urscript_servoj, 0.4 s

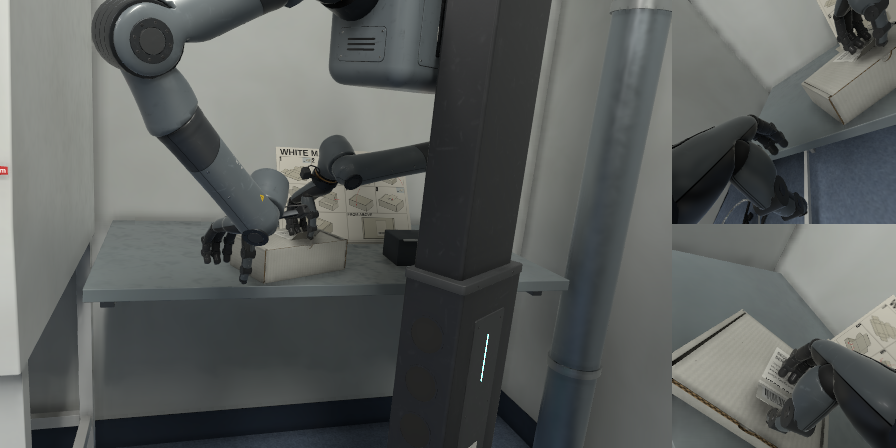R joints 0 36 -61 110 -15 -69 80, 385 -99 898, -8 2 -100, 99 -14 -8, 46, tips 17 17 123, 26 79 125, 6 79 125, -16 80 121. L joints 17 66 -98 112 -49 -56 123, 300 179 881, 17 -3 -99, -98 14 -17, 71, tips 17 -3 124, 28 -90 125, 6 -90 125, -16 -90 121. Torso joints 872. Base. Camera -540 841 1224, 64 -74 -22, -74 -67 8
servoj([0.0078, 0.6303, -1.0706, 1.9185, -0.2684, -1.2123, 1.4026]) # right
rq_move(133) # right
set_thumb([0.017, 0.017, 0.123]) # right
set_index([0.026, 0.079, 0.125]) # right
set_middle([0.006, 0.079, 0.125]) # right
set_ring([-0.016, 0.080, 0.121]) # right
servoj([0.2898, 1.1553, -1.7179, 1.9484, -0.8603, -0.9730, 2.1527]) # left
rq_move(67) # left
set_thumb([0.017, -0.003, 0.124]) # left
set_index([0.028, -0.090, 0.125]) # left
set_middle([0.006, -0.090, 0.125]) # left
set_ring([-0.016, -0.090, 0.121]) # left
set_torso([0.872])
set_base([0.000, 0.000, 0.0000])

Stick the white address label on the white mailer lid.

servoj([-0.0014, 0.6250, -1.0793, 1.9095, -0.2834, -1.2080, 1.4112]) # right
rq_move(93) # right
set_thumb([0.017, 0.010, 0.124]) # right
set_index([0.027, 0.084, 0.124]) # right
set_middle([0.006, 0.084, 0.124]) # right
set_ring([-0.016, 0.083, 0.121]) # right
servoj([0.2917, 1.1552, -1.7169, 1.9468, -0.8573, -0.9696, 2.1527]) # left
rq_move(68) # left
set_middle([0.006, -0.090, 0.124]) # left
set_ring([-0.017, -0.090, 0.121]) # left
